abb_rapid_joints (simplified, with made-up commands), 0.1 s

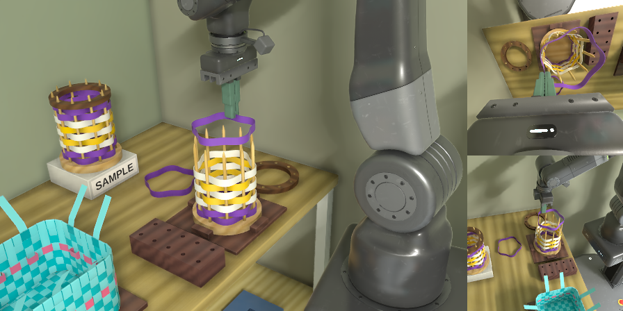R joints 12 18 100 0 62 0, 415 -143 211, 0 0 -100, 22 98 0, 0. Torso joints 462. Camera -23 680 613, 41 -78 -47, -89 -45 -4
MoveAbsJ [12.2,17.6,100.2,0.0,62.4,0.3], v10, fine, tool0;
g_MoveTo 0.0;
Set_torso [461.7];

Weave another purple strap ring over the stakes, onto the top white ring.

MoveAbsJ [12.1,17.9,100.6,0.0,61.6,0.4], v20, fine, tool0;
